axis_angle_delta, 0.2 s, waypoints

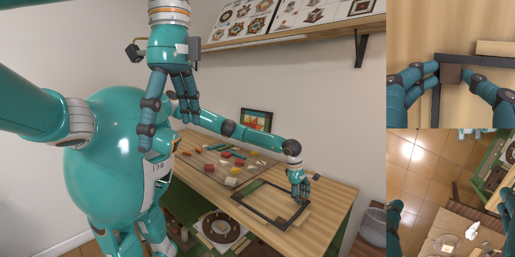R 327 -250 451, 0 0 -100, 0 100 0, 126, tips 0 -75 146, 12 74 147, -12 74 147. L 635 282 31, 30 8 -95, -43 -88 -21, 31, tips 0 24 146, 12 -25 147, -12 -25 146. Base. Camera 472 -506 534, -38 88 -28, 92 39 0

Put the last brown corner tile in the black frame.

right position: 0.1 0.0 -0.1; rotation: 0.46 -0.89 -0.01 0.3
left position: 0.0 0.0 0.0; rotation: -0.80 0.59 0.11 0.7; gripper: 3.1; thumb: 0.0 0.0 0.0; index: 0.0 0.0 0.0; middle: 0.0 0.2 0.0
base: 0.0 0.0 0.0
